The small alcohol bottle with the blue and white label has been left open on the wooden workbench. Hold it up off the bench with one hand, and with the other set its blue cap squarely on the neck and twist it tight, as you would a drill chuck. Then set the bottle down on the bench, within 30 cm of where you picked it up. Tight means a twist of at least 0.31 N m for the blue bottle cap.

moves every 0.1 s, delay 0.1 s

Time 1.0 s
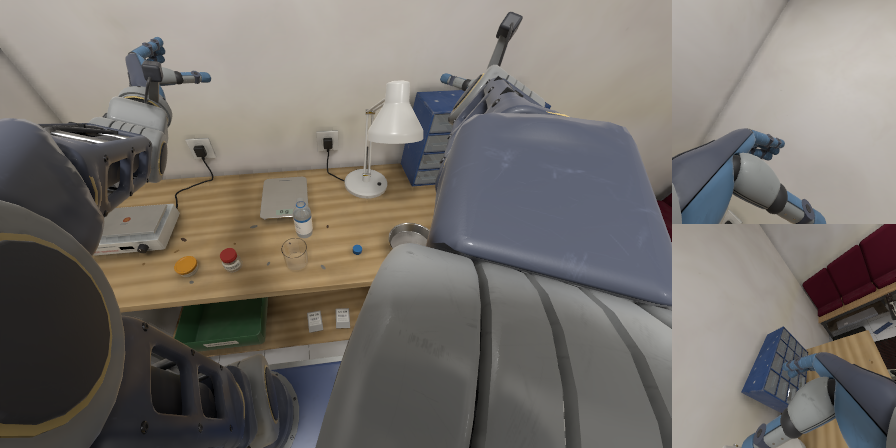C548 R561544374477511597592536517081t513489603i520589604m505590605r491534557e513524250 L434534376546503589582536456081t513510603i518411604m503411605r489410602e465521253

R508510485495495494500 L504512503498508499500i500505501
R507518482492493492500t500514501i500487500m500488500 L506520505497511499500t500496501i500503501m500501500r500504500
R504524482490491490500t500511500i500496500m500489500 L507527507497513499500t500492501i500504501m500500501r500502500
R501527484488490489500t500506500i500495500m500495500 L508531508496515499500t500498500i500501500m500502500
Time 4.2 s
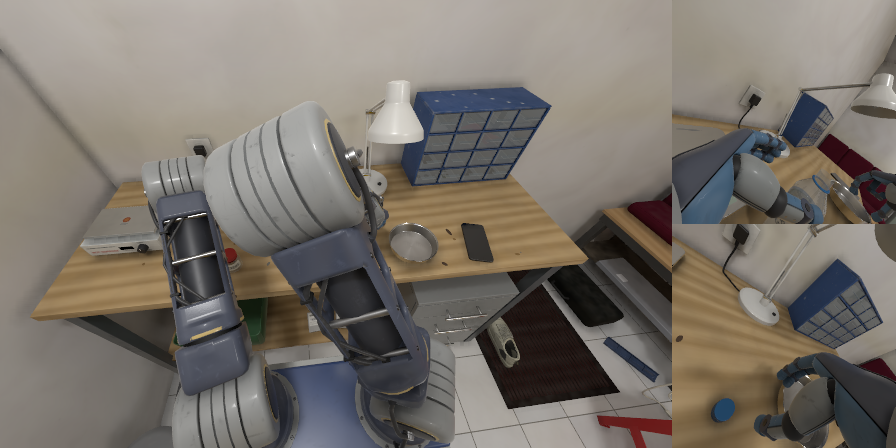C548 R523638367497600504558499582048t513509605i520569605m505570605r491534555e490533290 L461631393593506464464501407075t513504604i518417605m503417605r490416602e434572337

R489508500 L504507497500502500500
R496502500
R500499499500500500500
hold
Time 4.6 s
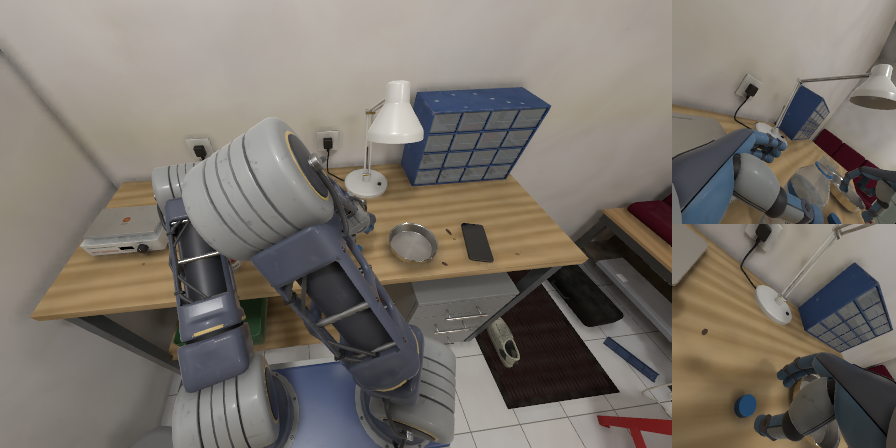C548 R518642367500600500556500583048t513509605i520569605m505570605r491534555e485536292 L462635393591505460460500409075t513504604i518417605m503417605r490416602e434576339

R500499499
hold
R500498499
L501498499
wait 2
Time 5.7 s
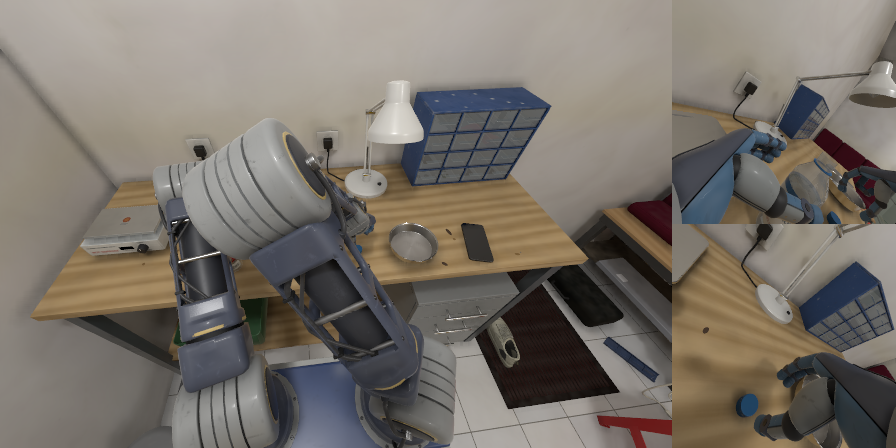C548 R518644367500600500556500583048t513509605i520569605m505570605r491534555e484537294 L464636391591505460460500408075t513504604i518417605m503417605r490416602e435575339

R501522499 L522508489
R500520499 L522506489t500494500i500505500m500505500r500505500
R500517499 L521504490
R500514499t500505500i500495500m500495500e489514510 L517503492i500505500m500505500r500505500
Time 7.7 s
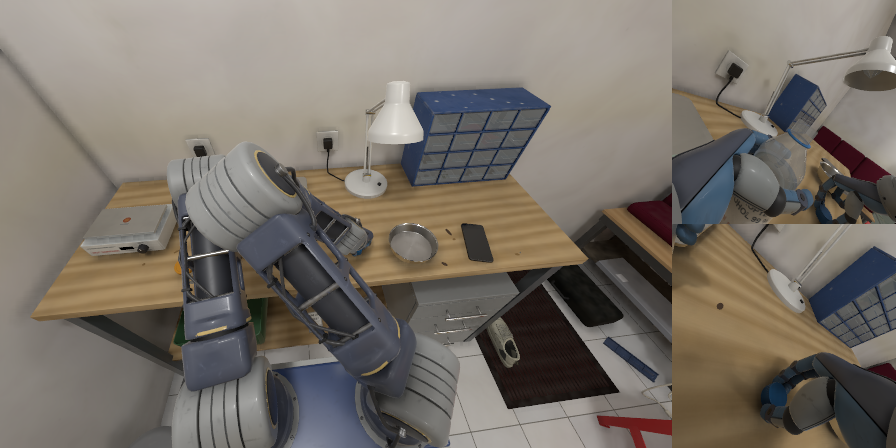C548 R518660367500600500556500583022t513521604i520556605m505555605r491534553e475549305 L480641384591505460460500408039t513489604i518434605m504442605r489439602e442573340

Ri498486496r500500498 Lm500505500
Lt501487498i500507499m500503498r500502499
Rr500501498 Lt502474494i500514497m500506497r500504499
Lt503465489i500519495m500509495r500505499
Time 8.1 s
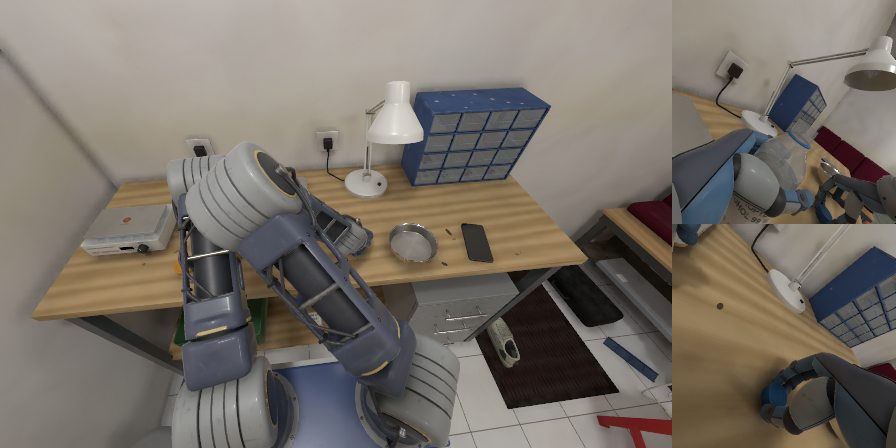C548 R518660367500600500556500583021t513521604i520556606m504555605r491534550e475549305 L480641384591505460460500408035t513488604i518435605m504446606r490438602e442573340

Rt502525491i498486495r500501498 Lt502471491i499515496m500510496r500505499
Lt501473492i499516497m500512496r500506499
Rt502527490i498485495m500488495r500501498 L500497499
R500496499 L499488501500498500500r501506499
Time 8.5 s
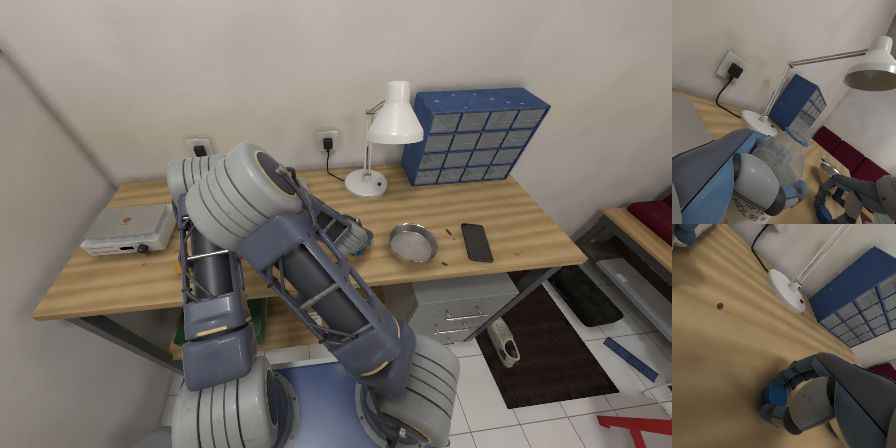C548 R518660367500600500556500583021t513521604i520556605m504554605r491535548e475549305 L480641384591505460460500408024t514480602i517440603m503447604r489440602e442573340

R500492499t502528490i498485495m500487495r500501499 L497477503500496500500
R500490499t503528489i498484495m500487494 L496475505500490500500e504478489
R500489499t503529489 L496478506500485500500
R500487499t503529488m500486494 L495480506500482500500
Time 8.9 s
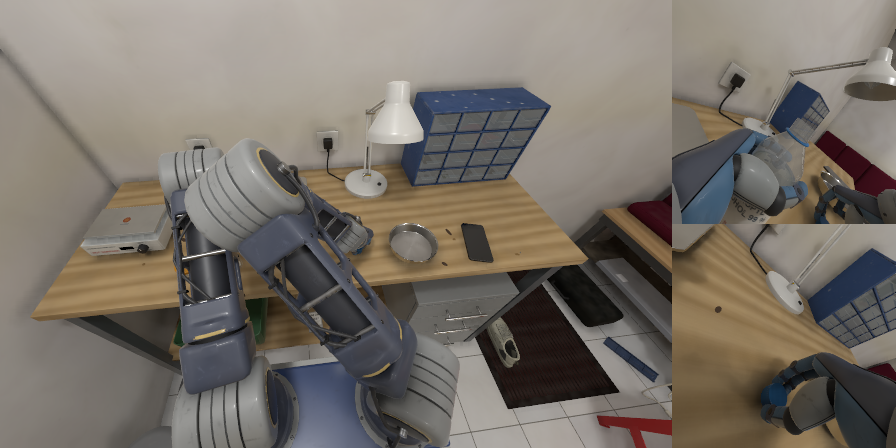C548 R518658367500600500556500583021t512521604i520555605m504554605r491536547e476547303 L479634386594505467467500406025t513481603i517439604m503447604r490441602e442567337

R501486499i497484494 L493482505500481500500
R501486500 L493485504500481500500
R500486500 L493488502500481501500
R500486499 L492492500500481501500
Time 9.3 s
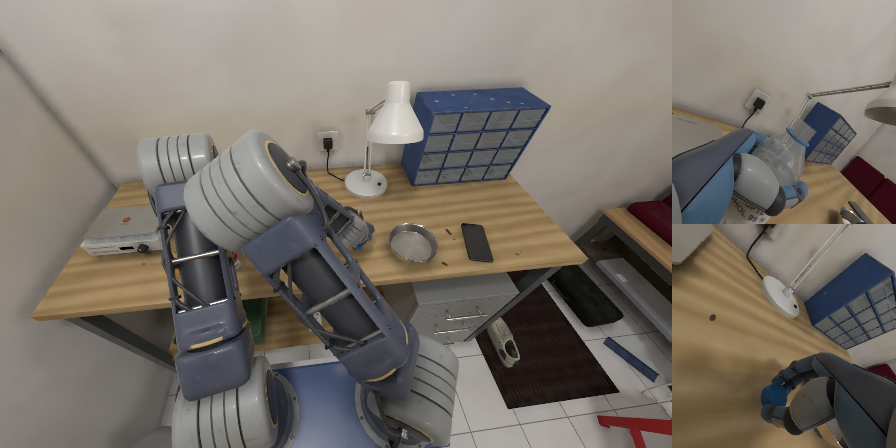C548 R518652367500600500556500583021t512521604i520555606m504554605r491536547e479543300 L476627390600505494494500400025t513481603i517440604m503447604r490441602e443557331

R500486499 L491495498500481500500
R501488499t503530488i497483494 L490497497500481500500
R500489499t503531487m500485493 L490499496500481500500
R501489499 L490502495500481500500
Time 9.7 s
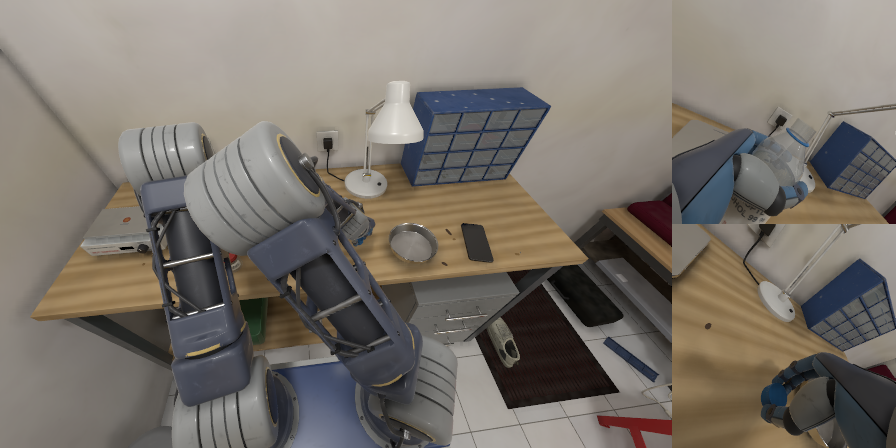C548 R518647367500600500556500583021t512521604i520555606m504554605r491536547e483539296 L472625391597505523523500403025t513481603i517440604m503447604r490441602e444551326

R500489499t504532486i498482493 L491503494500482500500e508496498
R500490499 L492503494500484501500
R500491499 L493504494500486501500
R500492499 L494503496500488500500t500473491m501510496r500506499
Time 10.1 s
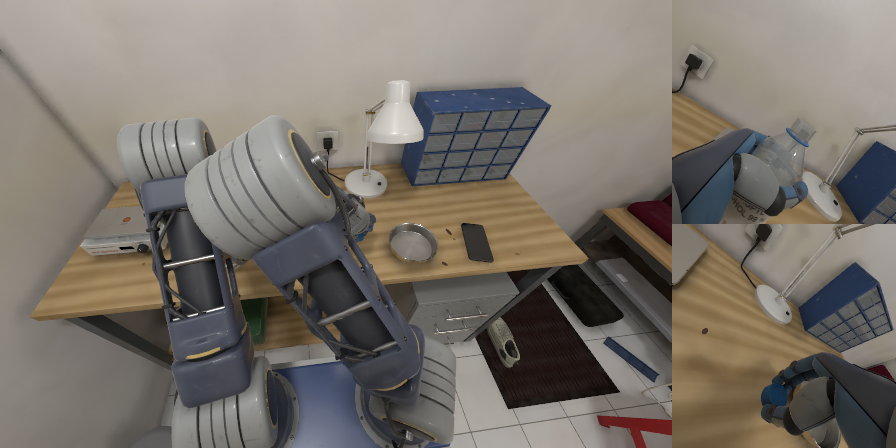C548 R518642367500600500556500583021t512522604i521555605m504554605r491536547e486536293 L468626390588506548548500412025t513481603i517440604m503447604r490441602e446549324

R500494499 L496501498500491500500
hold
L500499499500499500500
R501499499
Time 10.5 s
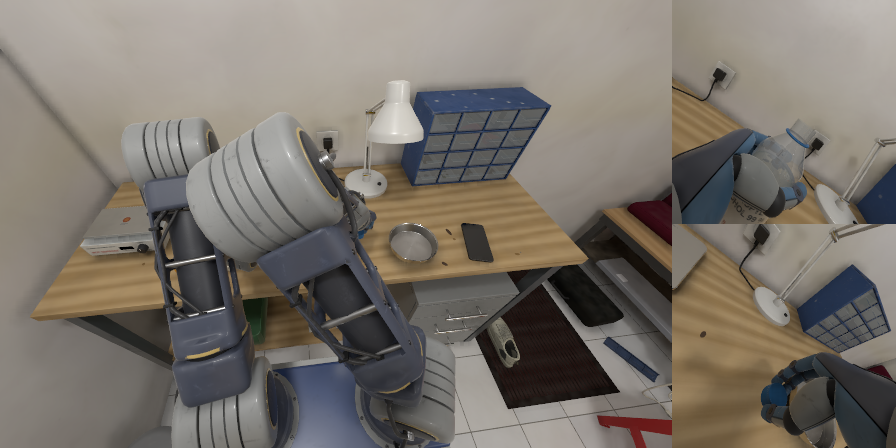C548 R518640367500600500556500583021t512522604i521555605m504554605r491536547e487535291 L465628389581506559559500419024t512481602i517440604m503448604r489441602e447549325

hold
hold
R500499499
Lt503473492r501506498
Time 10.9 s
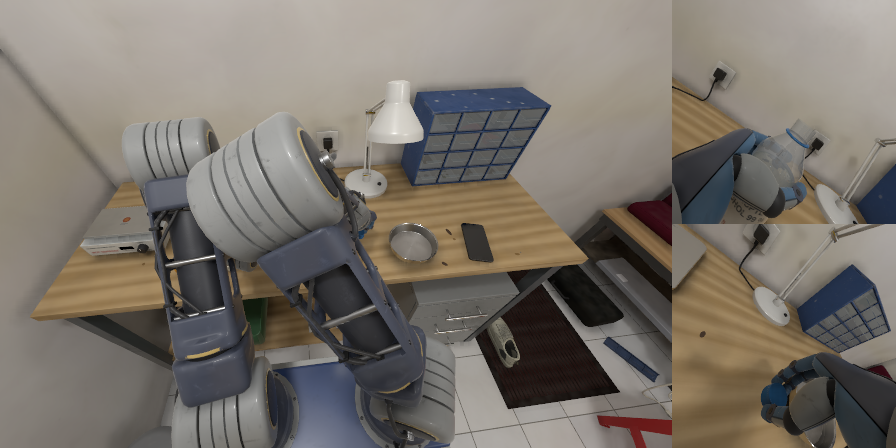C548 R518640367500600500556500583021t512522604i521555605m504554605r491536547e487534291 L465628389581506559559499419024t512481602i517440604m503448604r489441602e447549325

R498496500501499500500
R496492501501497500500
R494488503500495500500
R491484504500493500500
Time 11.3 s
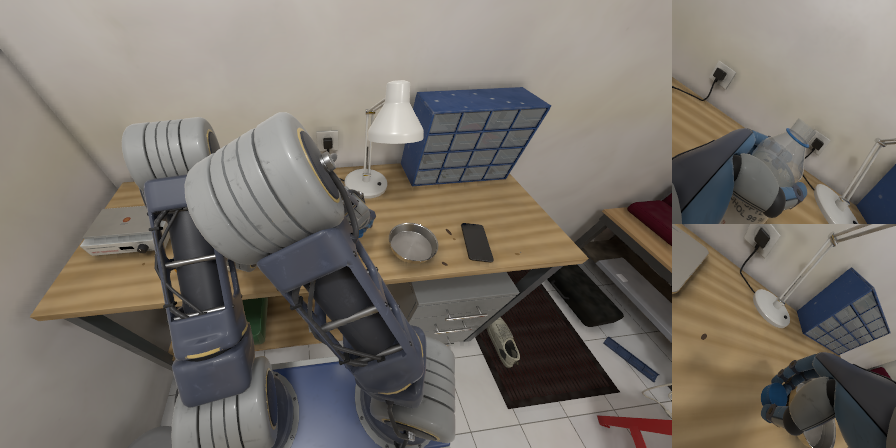C548 R517638368500600501554500584021t512522604i521555605m504554605r491536547e488534290 L465628389581506559559499419025t512481602i517440604m503448604r490442601e447549325

R488479504500491500500e514490489
R486475505500489500500e516489487
R484472505500488500500e520489485
R483469504500486500500e523488484
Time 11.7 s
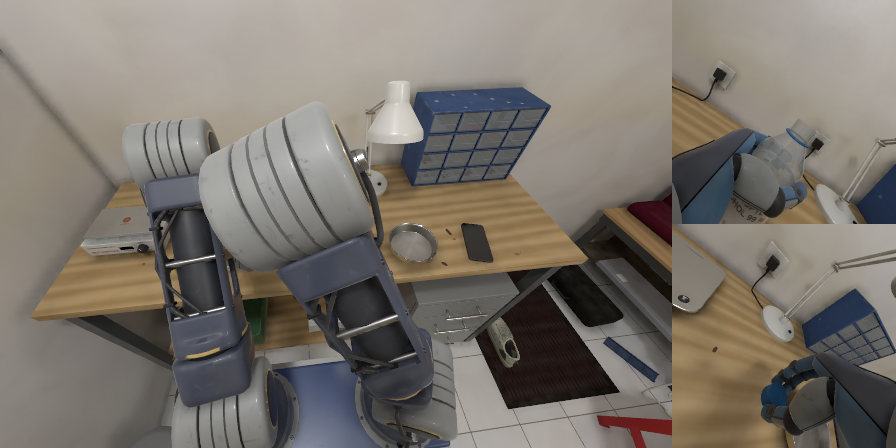C548 R512630370500600500543500591021t512522604i521555605m504554605r491536547e494529285 L465628389581506559559499419025t512481602i517440604m503448604r490442601e447549325

R482466503500484500500t505532486i496481492e526488484
R481465501500482500500e527489485
R481466500500481500500e528491486
R482468499500481500500e528492490
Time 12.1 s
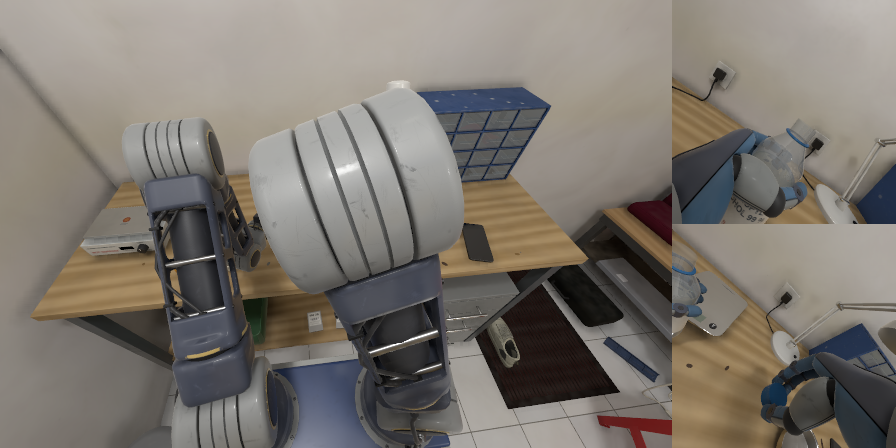C548 R504616372500600500520500598021t513521604i520555605m504554605r491536547e505524278 L465628389581506559559499419025t512481602i517440604m503448604r490442601e447549325

R484471498500481500500e529493493
R486474498500481500500e528494497
R488479498500482500500e526496500
R490483498500483500500e522498502
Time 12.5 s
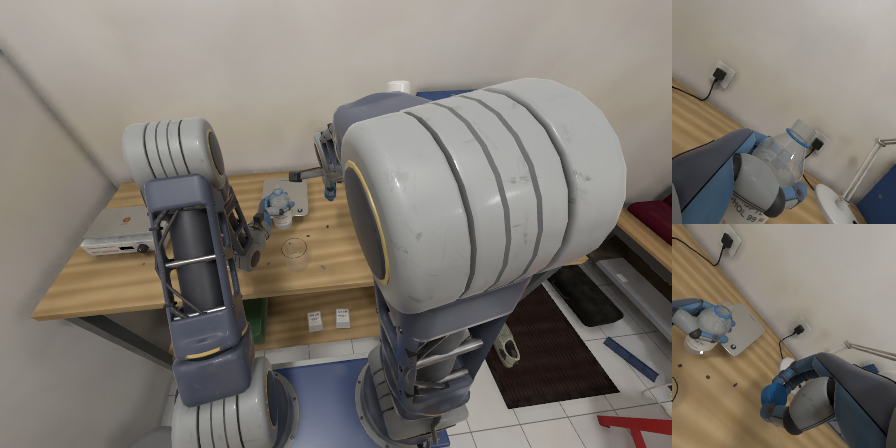C548 R497604372500600500491500600021t514521604i520555605m504554605r491536547e517521274 L465628389581506559559499419025t512481602i517440604m503448604r490442601e447549325

R491486498500483500500e518499503
R491487498500482500500
R489489499500479500500
R487491500500476500500
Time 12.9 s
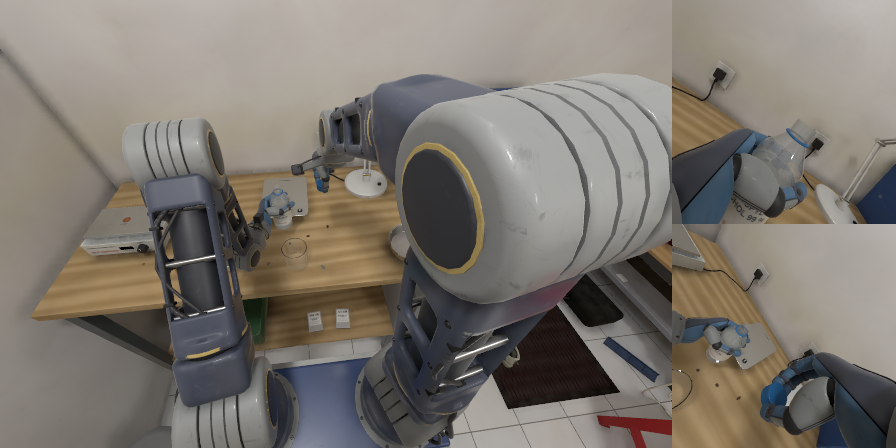C548 R493598372500600500466500594021t514521604i520555605m504554605r491536547e525521275 L465628389581506559559499419025t512481602i517440604m503448604r490442601e447549325

R487494501500475501500e524503521
R487498501500476501500t502532486i497481493e520504523
R487501501500477500500e516505524
R489503502500480500500e512506524
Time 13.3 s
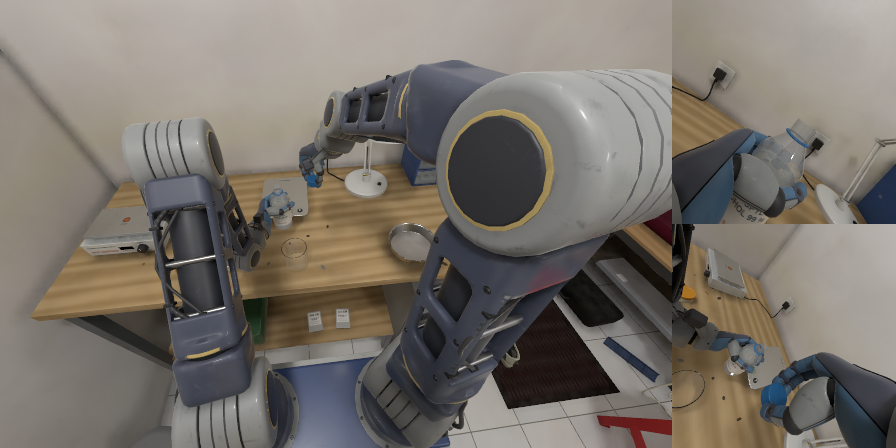C548 R487595372500600500435500576021t514521604i520555605m504554605r491536547e534522283 L465628389581506559559499419025t512481602i517440604m503448604r490442601e447549325

R489505502500482500500e508506522
R489505501500484500500e505505520
R490505501500487500500e503505518
R492505501500489500500e501505515
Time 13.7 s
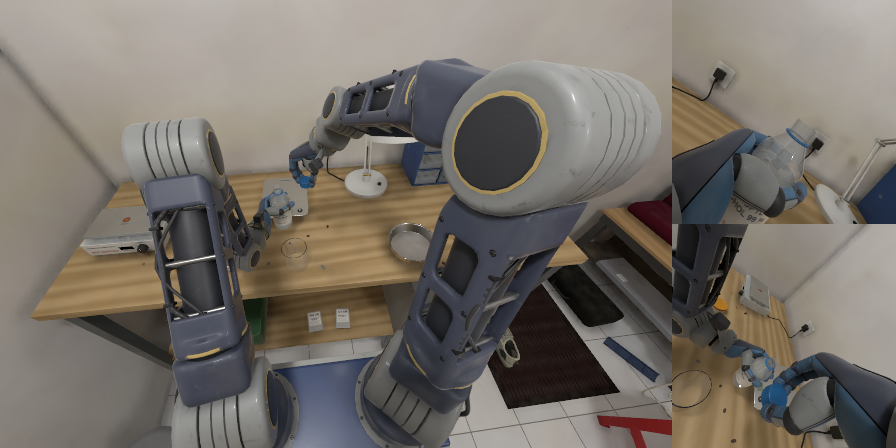C548 R482597374500600500416500555021t513521604i518556605m504554605r491536547e538524292 L465628389581506559559499419025t512481602i517440604m503448604r490442601e447549325

R493505500500491500500e500504512
R495503500500493500500e500503509
R497502500500495500500
hold
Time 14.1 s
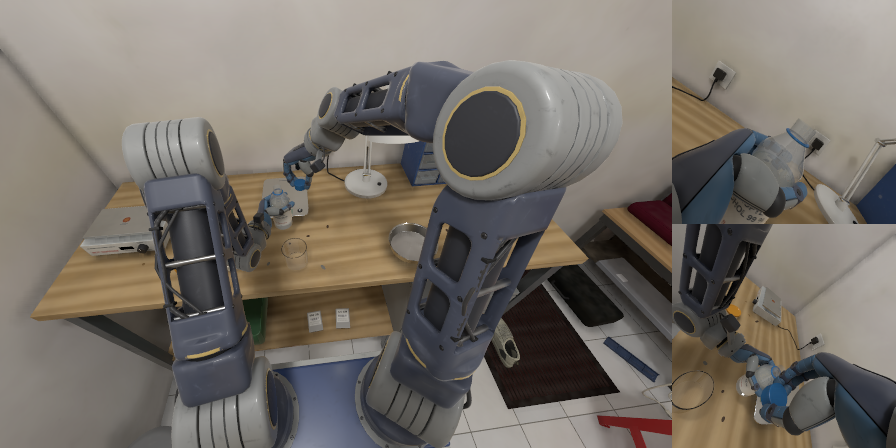C548 R479600374500600500409500542021t513521604i518556605m504554605r491536547e538526298 L465628389581506559559499419025t512481602i517440604m503448604r490442601e447549325

R499499498 Lt503473493r500506498
hold
hold
Rt501532487i499481493
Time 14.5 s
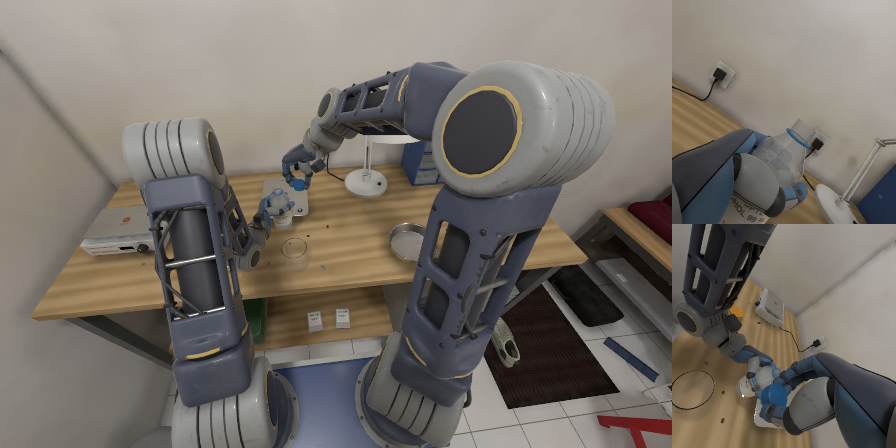C548 R478600374500600500409500540021t513521604i518556605m504554605r491536547e538526299 L465628389581506559559499419025t513482603i517440604m503448604r489442601e447549325

R498499501501498500500
R492500504501494501500
R486501508500490501500
R480501512500486500500
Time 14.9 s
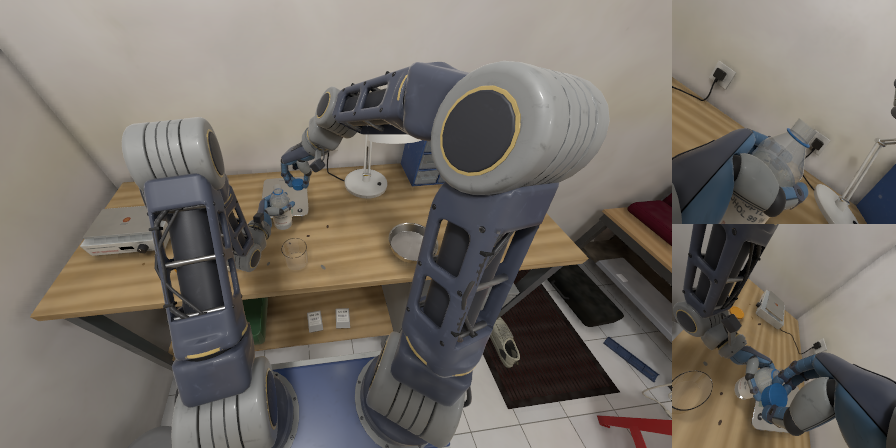C548 R476600375500600500407500537021t511521604i520555605m504554605r491536547e539527301 L465628389581506559559499419025t513482603i517440604m503448604r489442601e447549325

R477502514500483501500t505532486
R476504515500481501500
R477506514500482501500
R481508511501484501500
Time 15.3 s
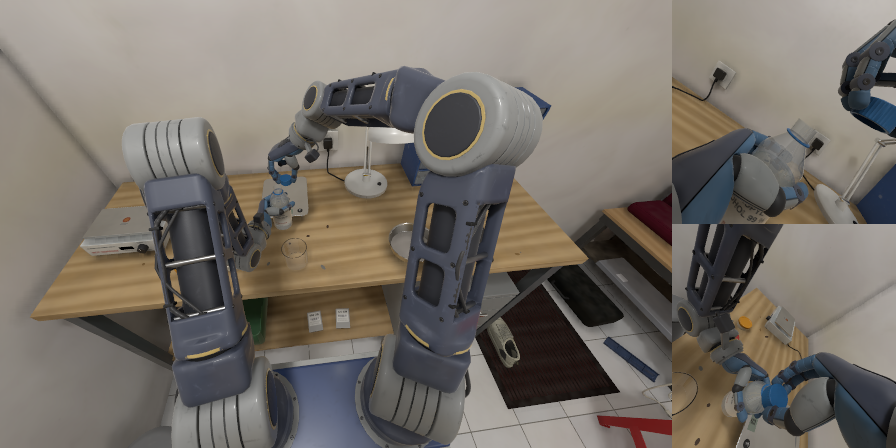C548 R467602382499600500401499513021t510521604i521554605m504555605r491536547e539535317 L465628389581506559559499419025t513482603i517440604m503448604r489442601e447549325

R487509507501487501500t507532486m500484492
R492508504500490501500
R496506501500493501500
R499503500500496500500
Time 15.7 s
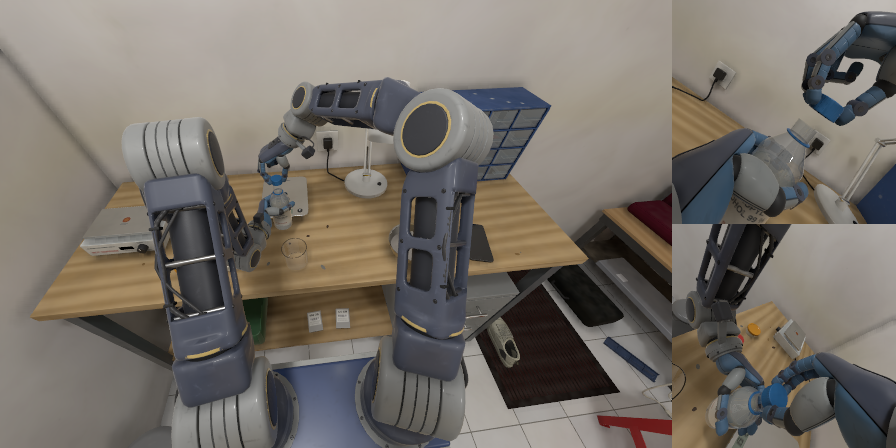C548 R461606386498600499400498493021t511521604i521554605m504554605r491536547e536543328 L465628389581506559559499419025t513482603i517440604m503448604r489442601e447549325

hold
hold
hold
R501500499498500501500
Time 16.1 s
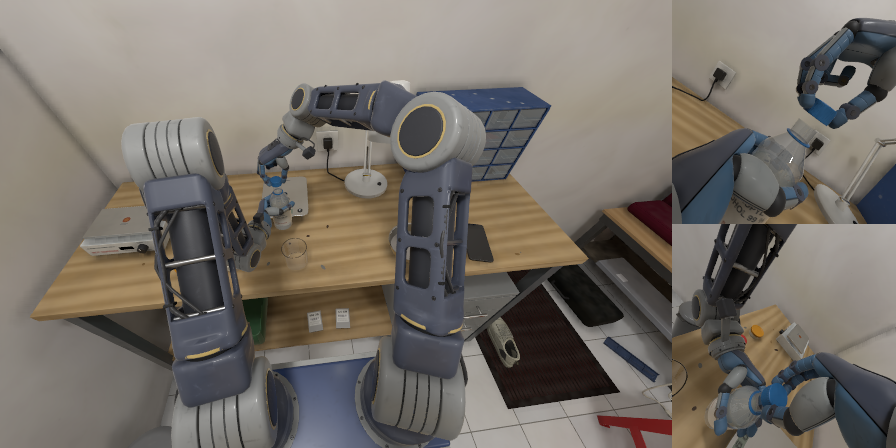C548 R460607386498600499401498489021t512521604i521554605m504554605r491536547e536545329 L465628389581506559559499419025t513482603i517440604m503448604r489442601e447549325

R501502500496500501500
R500503501496500501500
R500503500
R500503499
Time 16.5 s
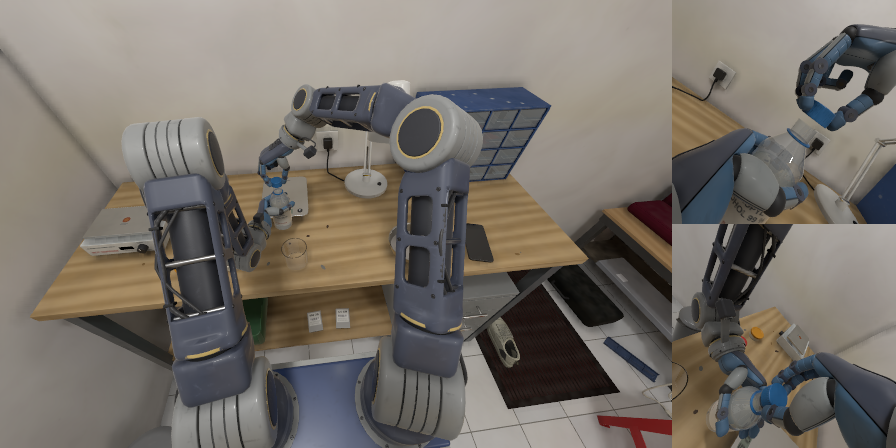C548 R460608386496600495401496489021t512521604i521554605m504554605r491536547e536546331 L465628389581506559559499419025t513482603i517440604m503448604r489442601e447549325

R500502499
R500502499500502500500
R500502498499505500500t506533486i496481492m500485493
R500501498500508500500
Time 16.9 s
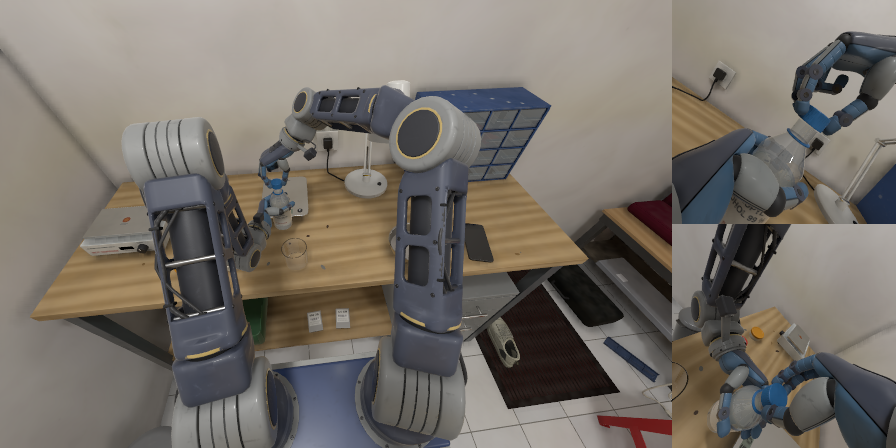C548 R460609386496600494401496490021t512521604i521554605m504554605r491536547e536547332 L465628389581506559559499419025t513482603i517440604m503448604r489442601e447549325

R501501499500510500500
R501503499500511499500i499481493m501485493 Lt501472492m501508497
R500503499500511499500
R500503499500510500500
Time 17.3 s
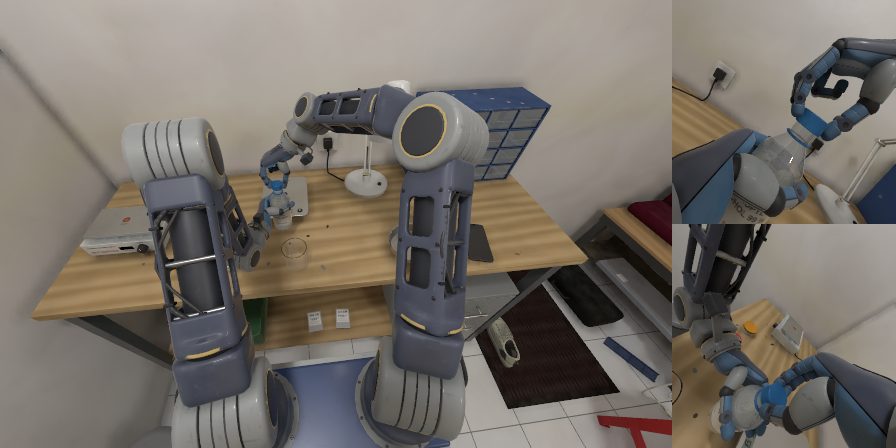C548 R460611386496600494400496504021t515521605i518555605m504553605r491536547e537544329 L465628389581506559559499419025t513482603i517440604m503448604r489442601e447549325

R501503499500509500500
R501502499500506500500t501533486m499486494
hold
hold
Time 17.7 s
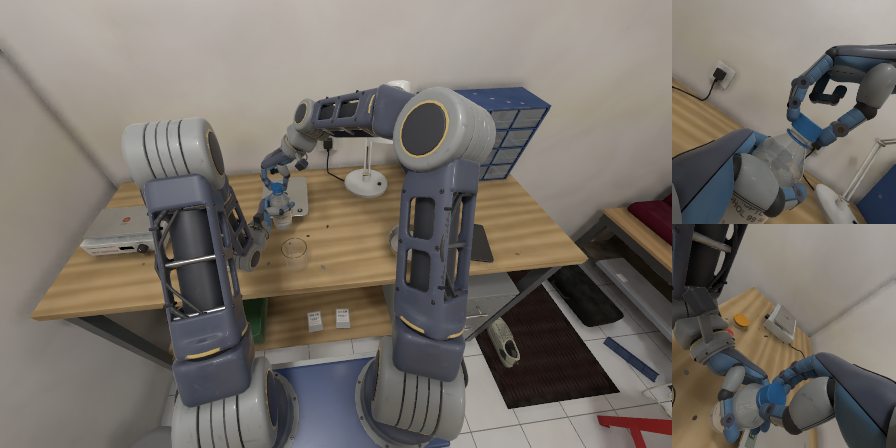C548 R460612386496600495401496517021t515521605i519555605m506554605r491536547e536542326 L465628389581506559559499419025t512482603i517440604m504448604r489442601e447549325

hold
hold
R500499498
Lt503473493i501515497r500506498
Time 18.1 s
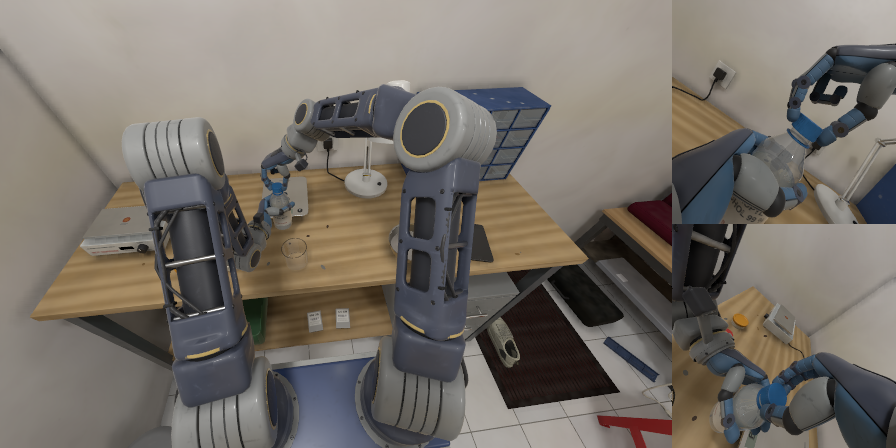C548 R460612386495600495402496517021t514521604i519555605m505554605r491536547e536542326 L465628389581506559559499419025t512482603i517440604m504448604r489442601e447549325

R500500498
hold
hold
hold
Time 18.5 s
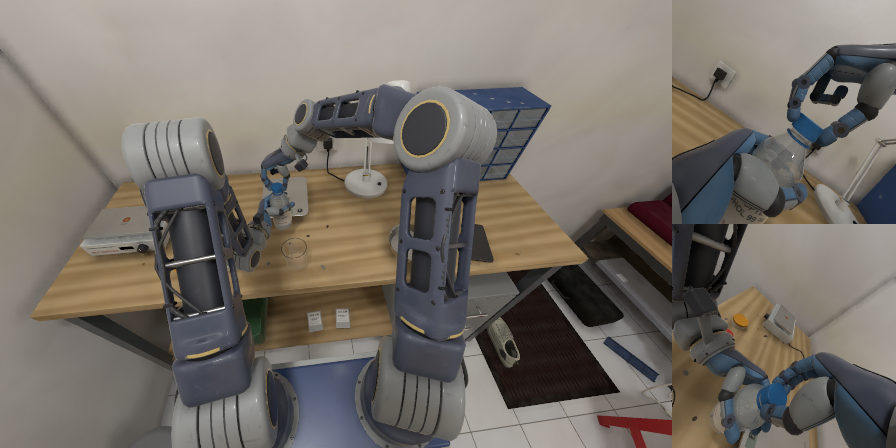C548 R460612386495600495402496517021t513521604i519555605m505554605r491536547e536541326 L465628389581505559559499419025t512482603i518441604m504448604r489442601e447549325

Re506505506
Re513510510 Lt504472492
Re516513512
Re516514512
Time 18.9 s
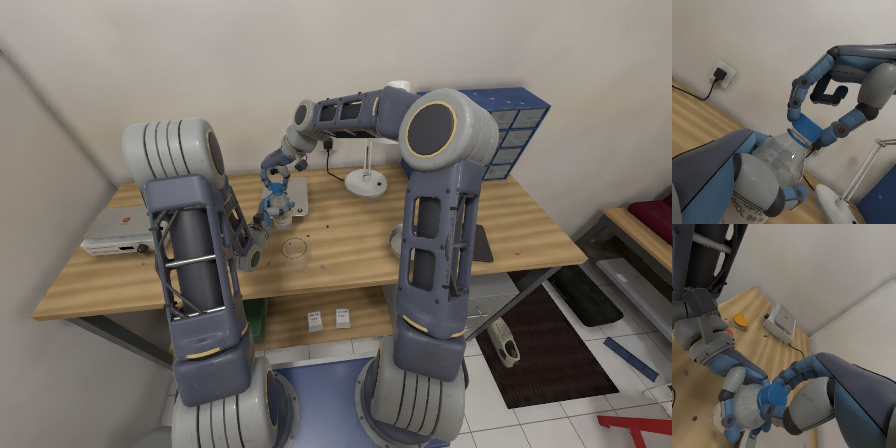C548 R460612386495600495402496517021t513521604i519555605m505554605r491536547e539543328 L465628389581505559559499419025t512482603i518441604m504448604r489442601e447549325

Re516515513
Re515516513
Re515518514
R500500499499501499500e513517512
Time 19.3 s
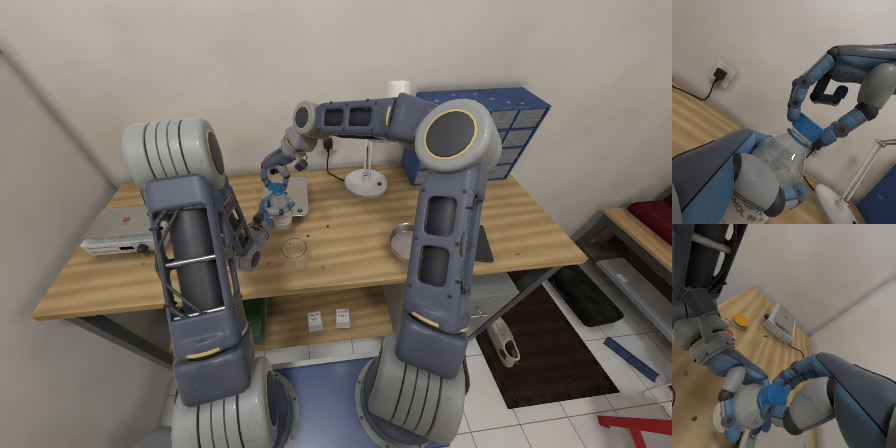C548 R460612386495600495402496517021t513521604i519555605m505554605r491536547e546549332 L465628389581505559559499419025t512482603i518441604m504448604r489442601e447549325

R500500499499508499500e506504501
R500500499499516500500
R500500498499525499500
R500501498499532499500
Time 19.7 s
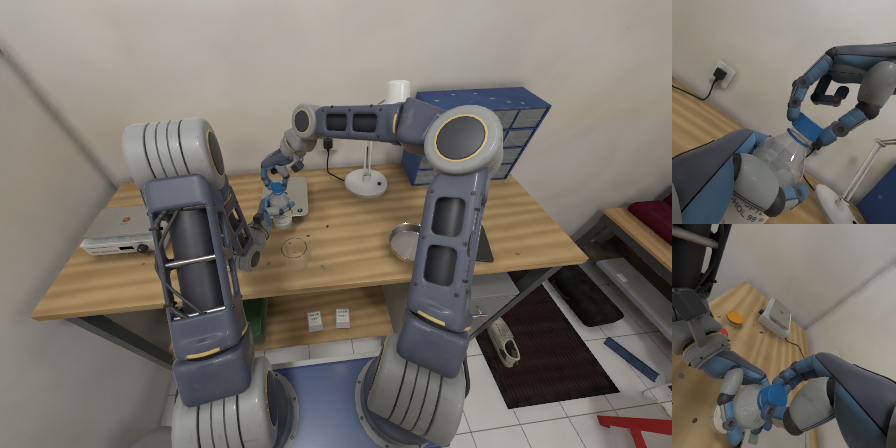C548 R460612386495600494404497529021t512521604i519555605m505554605r491536547e549550332 L465628389581505559559499419025t513482603i518440604m504448604r489442601e447549325

R500501498499538498500
R501501499498540498500
R501500499499539499500
R501500499499537499500
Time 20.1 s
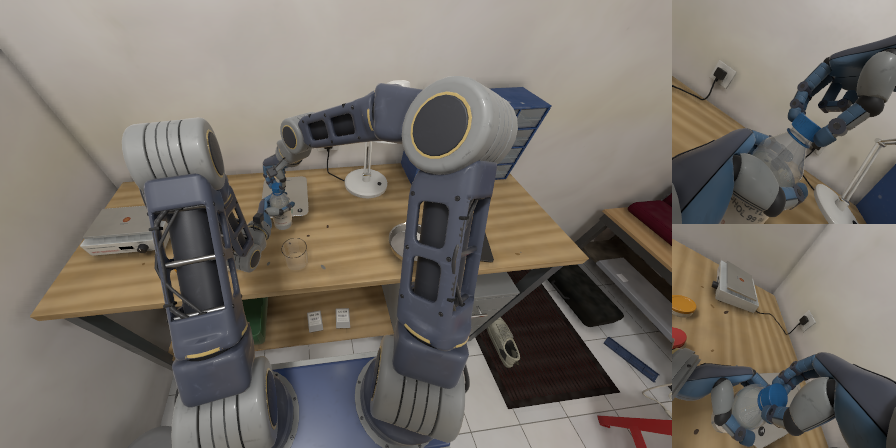C548 R460612386495600494432500573021t511521604i519555605m505554605r491536547e534534316 L465628389581505559559499419025t512482603i518440604m504448604r489442601e447549325

R500500498499535499500
R500499498499536499500t504533486m500485492
R500500498499539499500
R500500499499542498500e469505496
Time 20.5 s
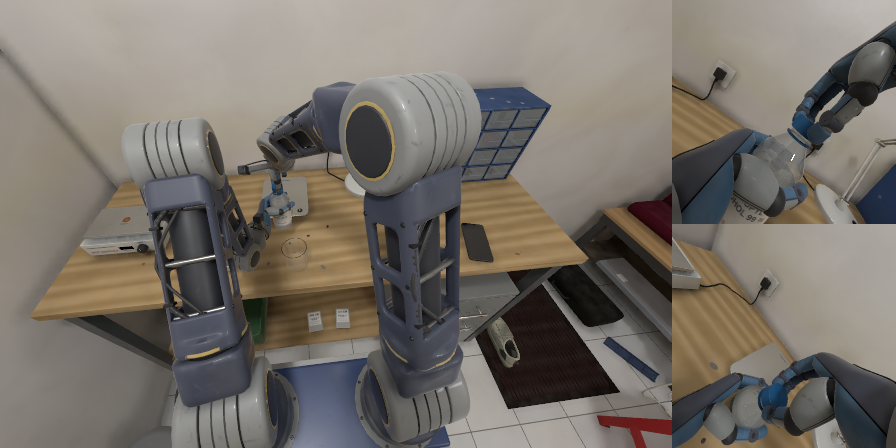C548 R461612386493600496479503598021t511521604i519555605m505555605r491536547e515529304 L465628389581505559559499419025t512482603i518441604m504448604r489442601e447549325

R500500499498545498500
R501500499498547498500t508532487
R500500498498548498500
R499500497498544498500e476520520
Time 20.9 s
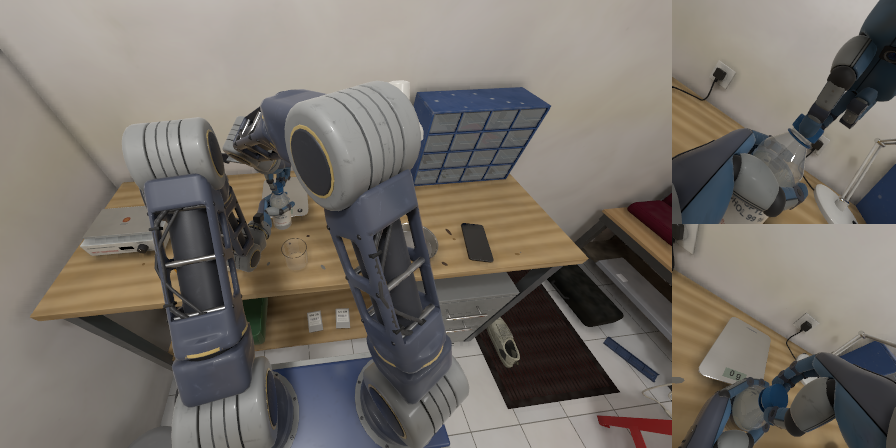C548 R461612386493600498543505590021t509522604i520555605m507555605r491536547e503532304 L465628389581505559559499419025t512482603i518441604m504448604r489442601e447549325

R499500497499536498500 Lt504472492i499515496
R500500498499527499500t508533486e487516518
R499500498499520499500
R500500499499512499500t504518495i498490497m499491497
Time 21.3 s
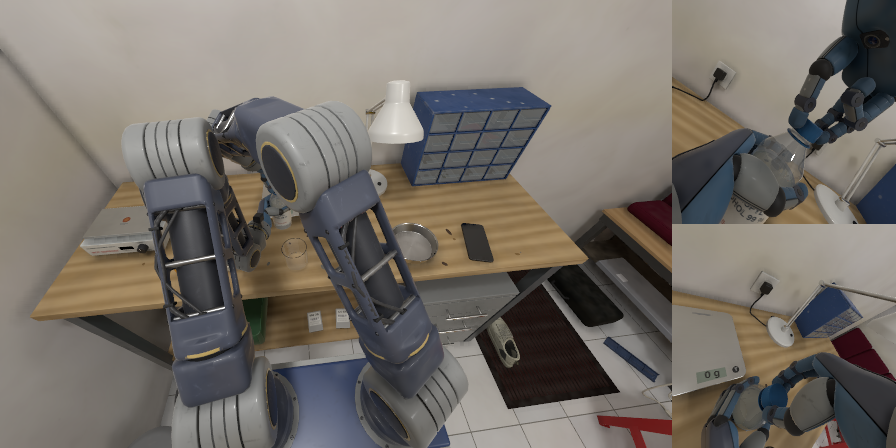C548 R461612386494600500584505554021t510521604i520555605m506555605r491536547e494540311 L465628389581505559559499419024t513482603i518441604m504448604r489442601e447549325

Rt499500500i500499500m500500501
R500500499500500501500t499498500i500502500m500502500
R501500499500499501500t499496500i500504500m501504500
R501500499500499500500t500491499i500510499m500510499r500499502
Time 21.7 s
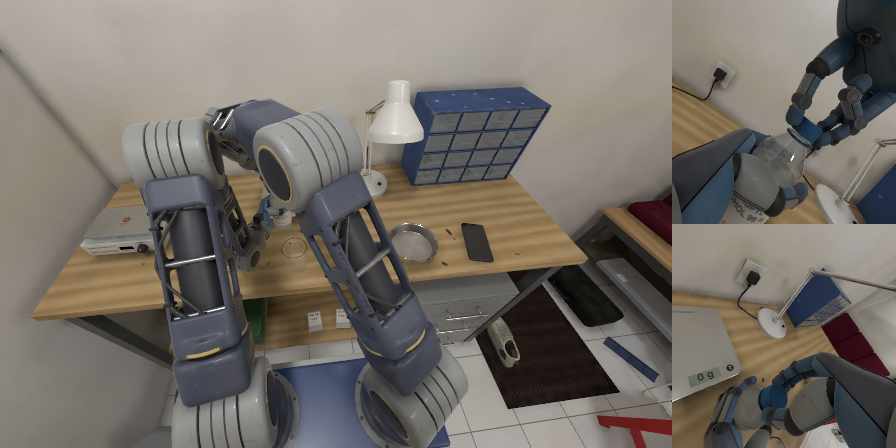C548 R461612386494600500589505545025t510519605i520556606m506556606r491536547e493542313 L465628389581505559559499419024t513482603i518441603m504448604r489442601e447549325

R500499499t502490499i500512499m499513499r500498505
R500499499500494500500t502494500i500508500m499508500r500498506
R500499499501485501500t502499500i500503500m499502500r500499505
R501499499501472501500r500500504
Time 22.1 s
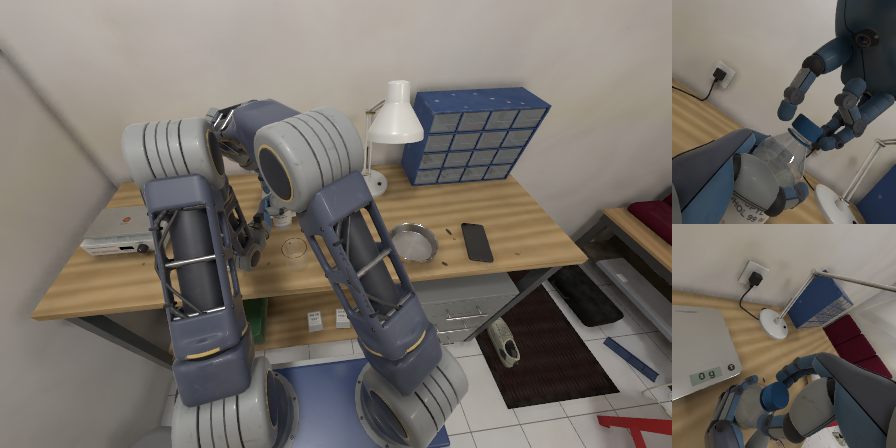C548 R461613386494600499587505549045t511510604i520567605m506568605r491534551e493541313 L465628389581505559559499419024t513482603i518441603m504448604r489443601e447549325

R501499500502460501500i500499500
R501500499502453501500
R500500499502451502500
R500499499502452502500
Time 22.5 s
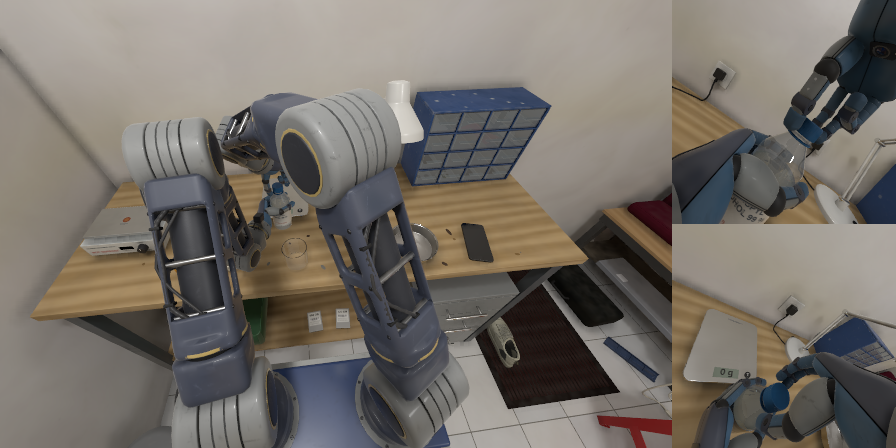C548 R461613386494600498549505587043t512511604i520567605m505567605r491534555e503533306 L465628389581506559559499419025t513482603i518441603m504448604r489443601e447549325

R500499499502454502500
R500500499502457502500
R500500500501460501500
R500500500501462501500e541508525
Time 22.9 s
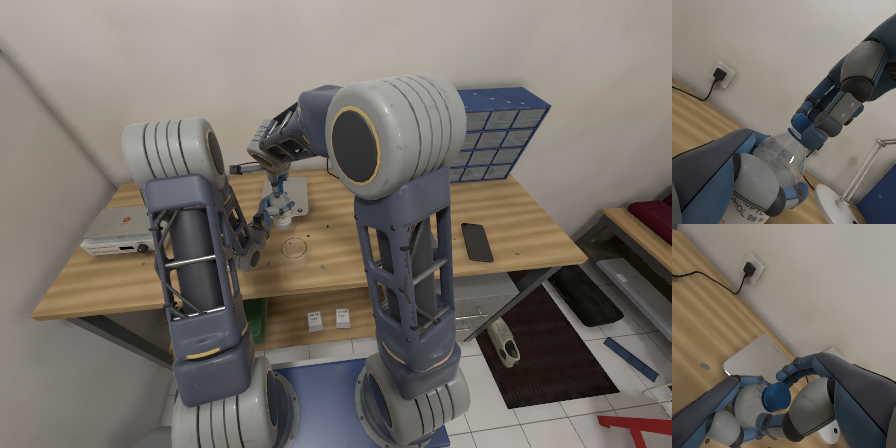C548 R461613386494600496482503598043t512511604i520567605m505567605r491534555e516529305 L465628389581506559559499419025t513482603i518441603m504448604r489443601e447549325

R500500500501463502500
R500499500501462502500
R500499499501460502500
R500499499502456502500e553549552
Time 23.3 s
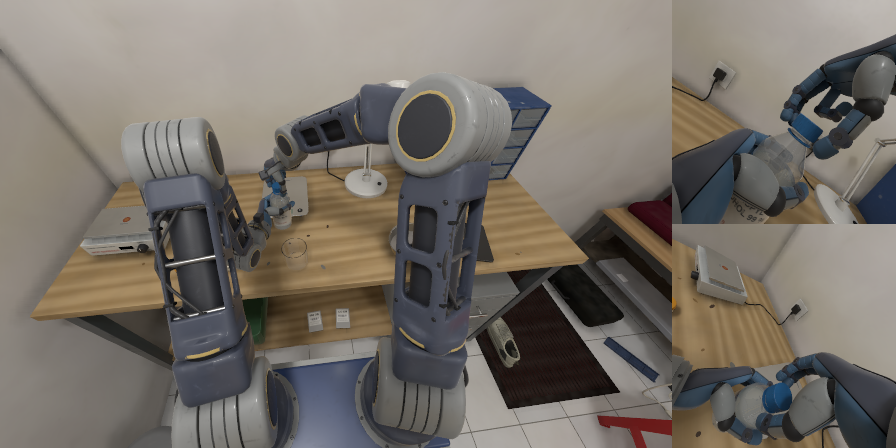C548 R460614386495600495432501573043t512511604i520567605m505567605r491534555e534535317 L465628389581506559559499419025t513482603i518441603m504448604r489443601e447549325

R500498500502453502500
R501499500501458502500t501508500i499496500m500497500
R501501499501468501500t500503500i500498500m500498500
R500500498500482501500t501512499i499494499m500495499r500500499
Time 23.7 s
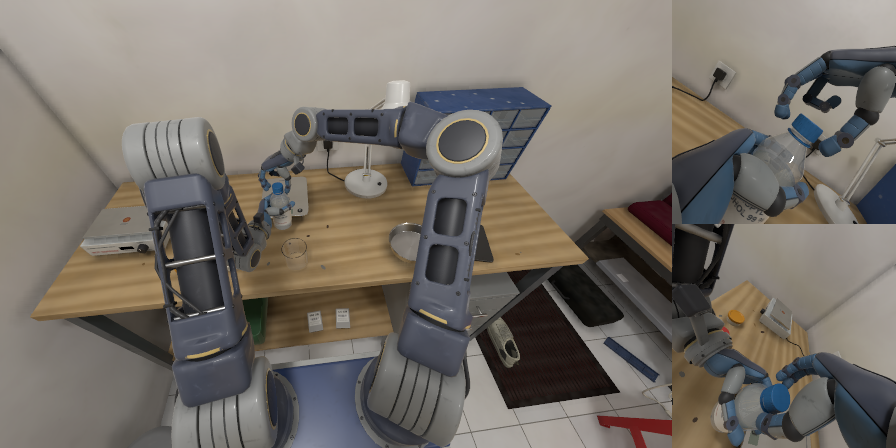C548 R460613386496600495402497518041t513513604i520566605m505566605r491534555e551557337 L465628389581506559559499419025t513482603i518441603m504448604r489443601e447549325

R500500499500494500500t500498500i501500500m500500501r500500501
R500499499500499500500i500501500 Lt502472492i499514497r501506498
Rt499495501
Rt500503501i500496501m500495500
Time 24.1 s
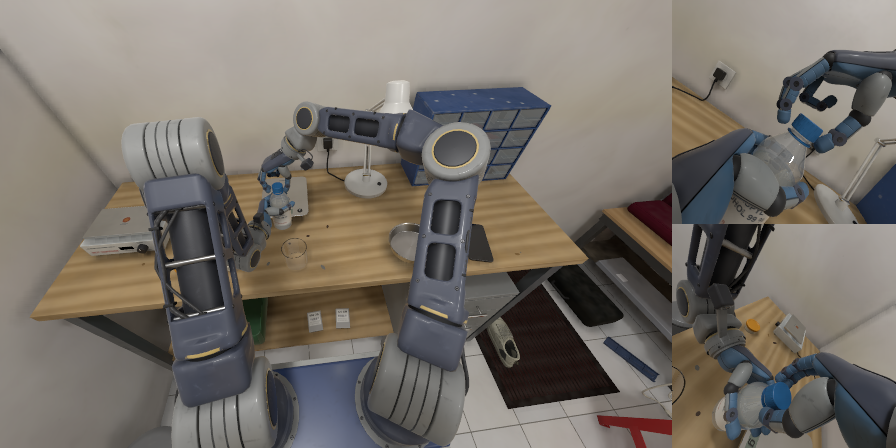C548 R460614386496600494400496501035t513516604i520564605m505564605r491534555e552562341 L465628389581506559559499419024t513482603i518441603m504448604r489443601e447549325

Ri500496500
R500498499t500506500i500495500m500494500
Rt500506500i500494500m500494500
Rt500503500i500495500m500494500
